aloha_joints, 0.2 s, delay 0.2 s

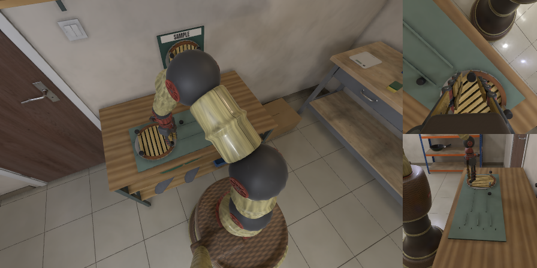R joints -15 14 40 95 0 30 149, 528 134 96, 1 0 -100, -72 70 0, 40. Torso joints 243. Camera 38 166 938, 46 -21 -86, -41 -91 0
[-0.261, 0.249, 0.692, 1.663, 0.004, 0.523, 2.601, 0.30, 0.243]

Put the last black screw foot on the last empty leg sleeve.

[-0.223, 0.267, 0.672, 1.629, 0.010, 0.559, 2.276, 0.30, 0.243]
